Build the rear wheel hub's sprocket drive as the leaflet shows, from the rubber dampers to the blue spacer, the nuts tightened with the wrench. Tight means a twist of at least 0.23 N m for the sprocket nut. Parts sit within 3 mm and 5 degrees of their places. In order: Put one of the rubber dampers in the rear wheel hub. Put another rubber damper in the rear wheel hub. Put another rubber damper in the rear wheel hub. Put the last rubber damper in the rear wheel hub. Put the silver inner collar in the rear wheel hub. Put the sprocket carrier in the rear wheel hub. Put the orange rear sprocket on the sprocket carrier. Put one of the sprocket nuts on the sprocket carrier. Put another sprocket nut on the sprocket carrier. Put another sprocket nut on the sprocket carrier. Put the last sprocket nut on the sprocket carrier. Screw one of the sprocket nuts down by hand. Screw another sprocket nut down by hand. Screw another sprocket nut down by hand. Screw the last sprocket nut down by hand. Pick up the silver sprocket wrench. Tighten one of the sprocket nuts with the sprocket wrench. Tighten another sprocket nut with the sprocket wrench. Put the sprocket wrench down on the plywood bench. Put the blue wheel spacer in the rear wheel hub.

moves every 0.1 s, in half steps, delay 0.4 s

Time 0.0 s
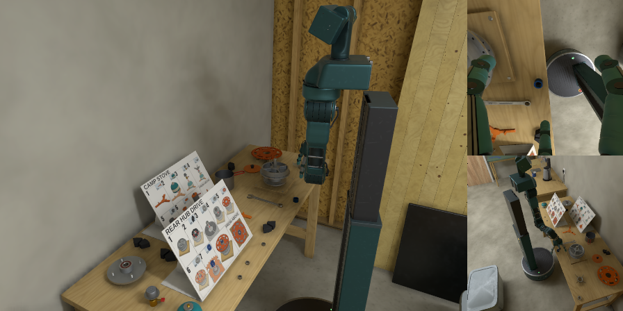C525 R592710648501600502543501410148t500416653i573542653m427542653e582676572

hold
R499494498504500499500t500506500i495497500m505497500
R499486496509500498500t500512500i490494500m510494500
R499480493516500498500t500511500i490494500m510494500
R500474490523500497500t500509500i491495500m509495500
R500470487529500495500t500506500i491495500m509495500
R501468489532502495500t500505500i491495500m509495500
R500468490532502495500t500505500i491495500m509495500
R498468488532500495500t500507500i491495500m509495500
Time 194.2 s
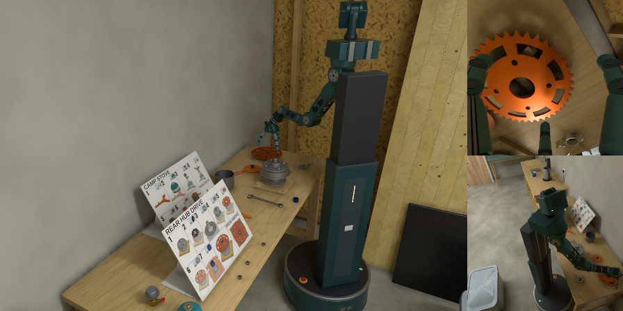C525 R558731785500600500599500483148t500413652i575543652m425543652e610667726

R498536500500500500500
R500526500
R500514500
Rt500500499
hold
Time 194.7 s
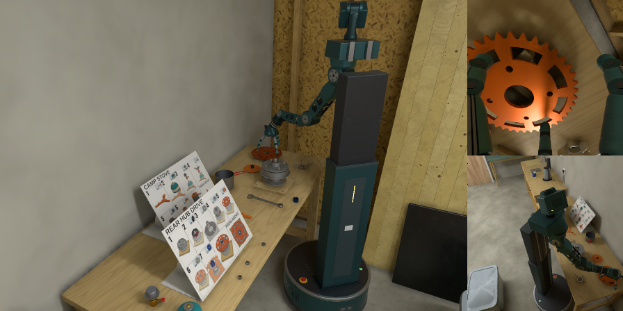C525 R558740785501600500598499482148t500413652i575543652m425543652e609665728

Rt500505501i496498501m502499501
Rt500511501i491495501
Rt500512501i489494501
Rt500498500i490494500
Ri490495500
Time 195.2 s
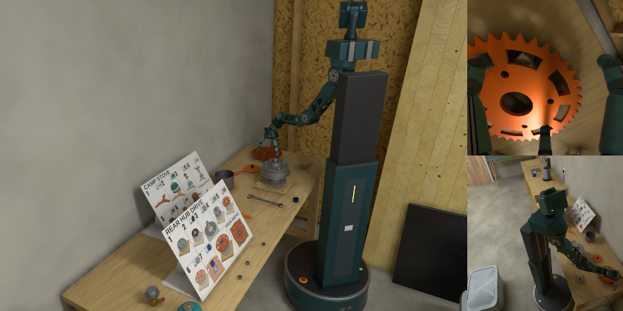C525 R558742785500600500598500482148t500414651i574543652m424544651e608665728

Ri491495500
Ri490494500
Ri490494499
Ri490494499
Ri490494500
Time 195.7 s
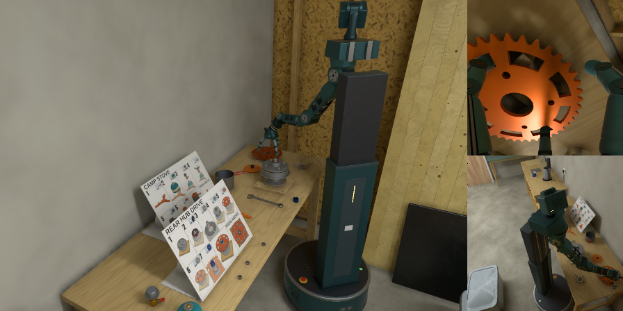C525 R558742785500600500598500482145t500414651i558533653m423545650e608665728

Rt500510502m511494504
Rt500526505i475485496m532482508
Rt500540504i459476486m551470505
Rt500544503i454473481m558466502
Rm558467502
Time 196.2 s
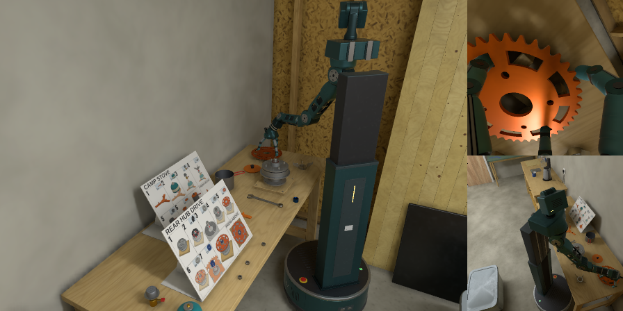C525 R558742785500600500598500482135t500416652i547527652m424544651e608665728

Rm558467502
Rm558467502
Rm558468502
hold
R500498500
R500486500
R502470500i454475482m558468502
R506450501505500503500t500542503i454475482m558468502
R517438502508502507500i454475482m558468502
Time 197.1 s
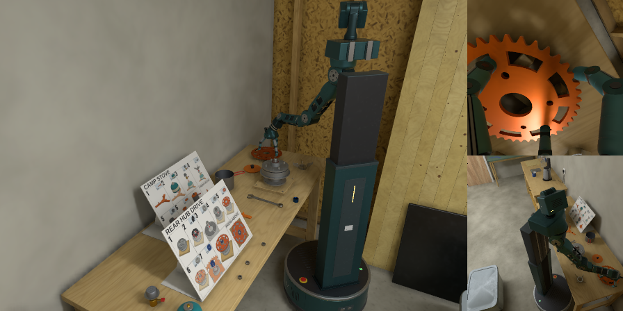C525 R558742785500600500598500482129t500419653i545526652m425543651e609665728

R536436505515504511500i454475482m558469502
R553440507522504516500i454475482m558469502
R560450505527504519500i454475482m558469502
R562456505529506518500i454475482m559469502
R566460500528506516500i454476482m559469502
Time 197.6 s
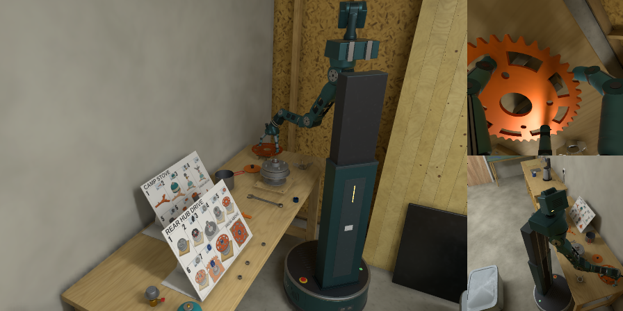C525 R561731786497600505598504482129t500419653i545526652m425543651e615671721

R567462496530506514500i454476482m559469502
R572458493531506512500i454476482m559469502
R578452489529506510500i454476482m559470502
R581446485526506505500i454476482m559470502
R582446482520508500500i454476482m559470502
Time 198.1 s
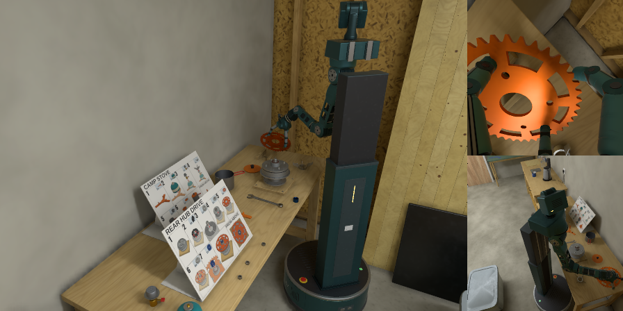C525 R578719787482593532595524481129t500419653i545526652m425543651e629679702

R584454484513508495500i454476482m559470502
R587462487504506491500i454476482m559470502
R586468492493506487500i454476482m559470502
R583474494486506485500i454477482m559470502
R564478494492506490500i453477482m559471502
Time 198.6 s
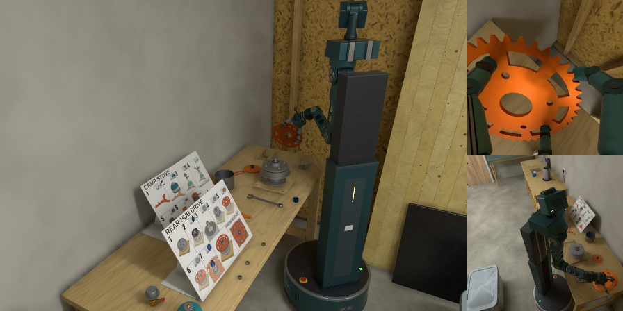C525 R599705784481581555593534483129t500419653i545526652m425543651e634680685

R545480490499504494500i453477482m559471502
R523488491i453477482m560471502
R507494494500502500500i453477482m560471502
R500498498500502500500i453477482m560471502
Ri453477482m560471502
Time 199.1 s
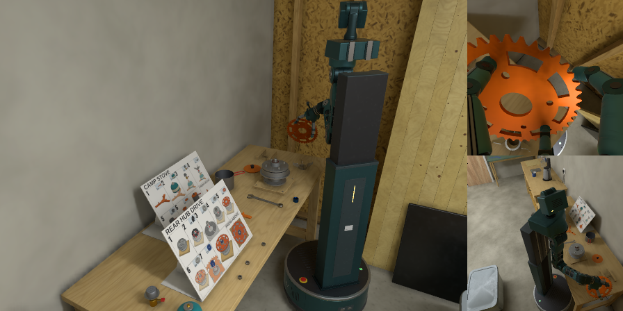C525 R620697782492584553595523478129t500419653i545526652m425543651e634680687

Ri453477482m560472502
Ri453477482m560472502 B497500498
Ri453477482m560472502 B491500495
R502496498498500502500t500541503i453477482m560472502 B484500490
Ri453477482m560472502 B477500486
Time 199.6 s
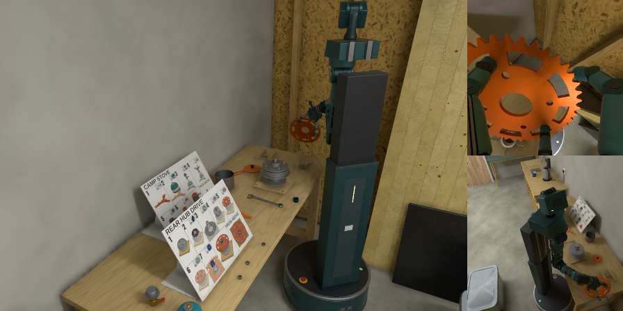C525 R622697781494584554595522477129t500419653i545526652m425543651e634680687

Ri453478482m560472502 B471501482
Ri453478482m560472502 B465501478
Ri453478482m560472502 B460501477
Ri452478482m560472502 B454501475
Ri452478482m560472502 B449501470
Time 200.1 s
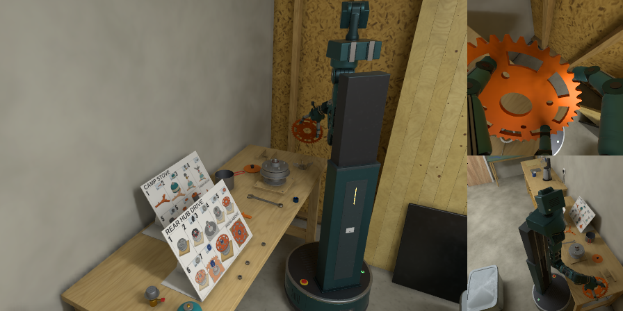C525 R627697774495584553594522474129t500419653i545526652m425543651e637680678

Ri452478481m560472502 B445502467
Ri452478481m560472502 B441502465
Rt500540503i452478481m560472502 B437502464
Ri452478481m560473502 B434502462
Ri452478481m560473502 B432503460
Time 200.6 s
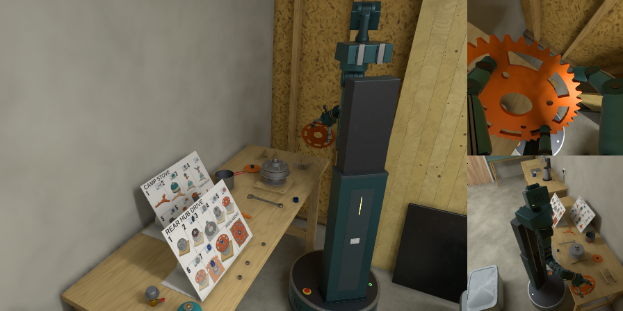C525 R642697750500584554591522464129t500419653i545526652m425543651e642680652

Ri452478481m560473502 B430503459
Ri452478481m560473502 B428503460
R501498497i452478481m560473502 B428503459
Ri452478481m561473502 B429503459
Ri452478481m561473502 B429503459
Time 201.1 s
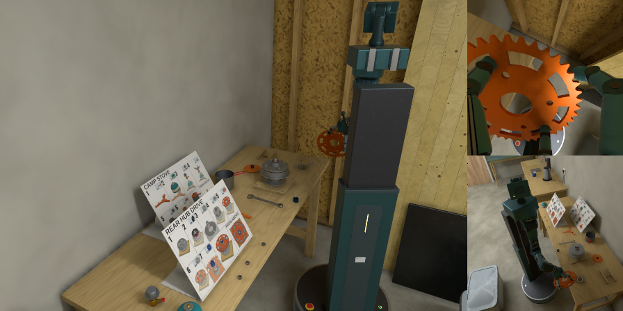C525 R660697713508584553584523451129t500419653i545526652m425543651e645680616

Ri452478481m561473502 B430503460
Rt500539503i452478481m561473502 B432503461
Ri451478481m561473502 B434502463
Ri451478481m561473502 B437502465
Ri451478481m561473502 B441502465
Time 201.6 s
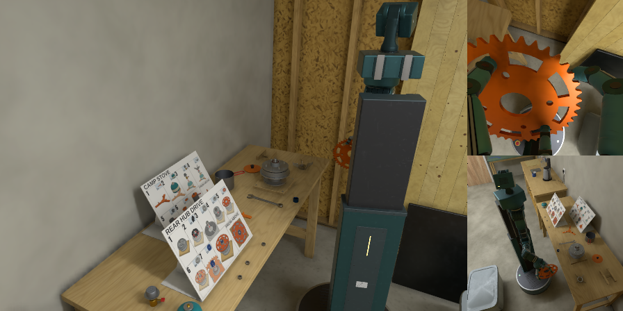C525 R673697670517584551575523438129t500419653i545526652m425543651e642680576

R499498501i451478481m561473502 B445502467
Ri451478481m561473502 B449502471
Ri451478481m561474502 B454501475
Ri451478481m561474502 B460501478
Ri451478481m561474502 B466501480
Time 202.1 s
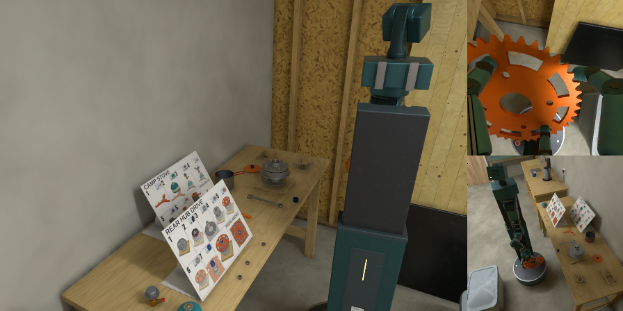C525 R678696630524584548566523428129t500419653i545526652m425543651e635680543

Ri451478481m561474502 B472501483
R499500504t500538504i451478481m561474502 B478501488
Ri451478481m561474502 B484501492
Ri451478481m561474502 B491501495
Ri451478481m561474502 B497501498
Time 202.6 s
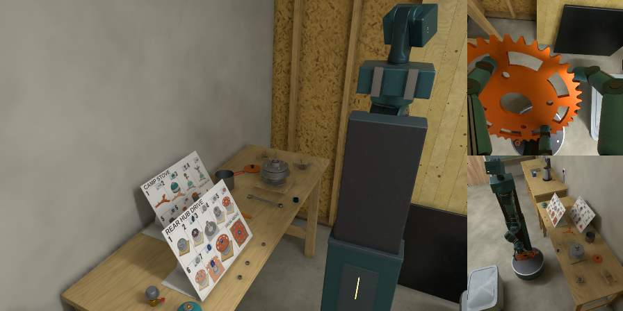C525 R678696604528584546559523423129t500419653i545526652m425543651e628680523

Ri451478481m561474502 B502501503
Ri451478481m561474502 B505501509
Ri451478481m561474502 B508501516
Ri450478481m561474502 B511501523
Ri450478481m561474502 B514501529
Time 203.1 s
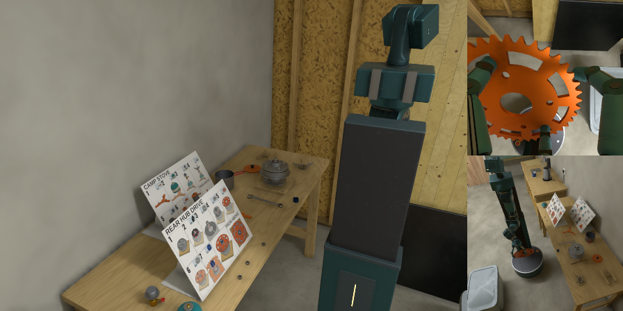C525 R676696598529584546558523422129t500419653i545526652m426543651e626680519

R499498502i450478481m561474502 B517501534
Rt500537504i450478481m561475502 B520501540
Ri450478481m561475502 B522501546
R499498501i450478481m561475502 B524501552
Ri450478481m561475502 B526502558
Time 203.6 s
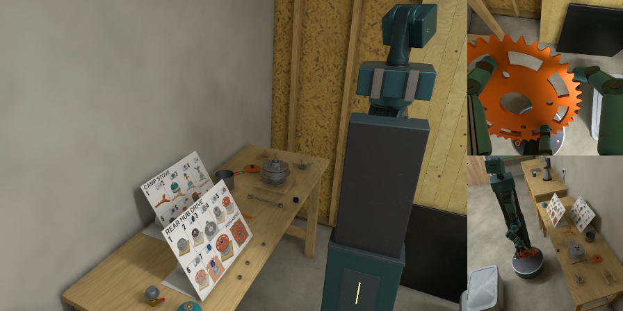C525 R670696609525584548565523427129t500419653i545526652m425543651e626680526

Ri450478481m561475502 B528502563
R497498500i450478481m561475502 B530502565
Ri450478481m561475502 B532502569
Ri450478481m561475502 B534502574
Ri450478481m561475502 B535503578
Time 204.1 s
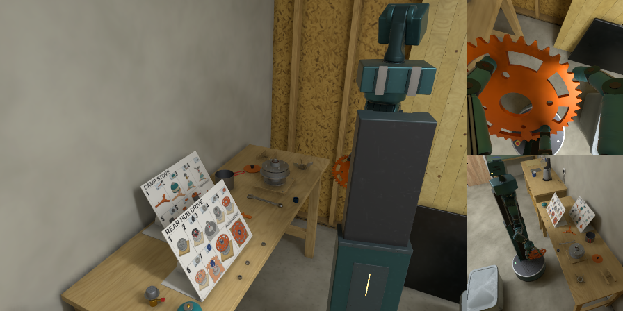C525 R651696630514584552578523442129t500419653i545526652m426543651e626680540

Ri450479480m561475502 B535503580
Ri450479480m561475502 B536503580
Rt500536504i450479480m561475502 B536503581
Ri450479480m561475502 B536503581
Ri450479480m561475502 B536503581
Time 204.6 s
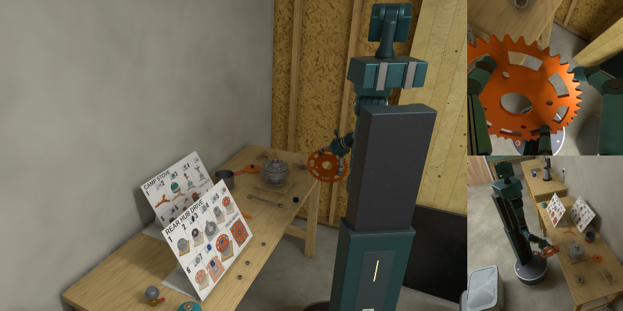C525 R619697652499584554592523467129t500419653i545526652m426543651e620680559

Ri450479480m561475502 B536503580
Ri450479480m561475502 B535503579
Ri450479480m561476502 B535503577
Ri450479481m561476502 B534503575
Ri449479480m561476502 B532503571
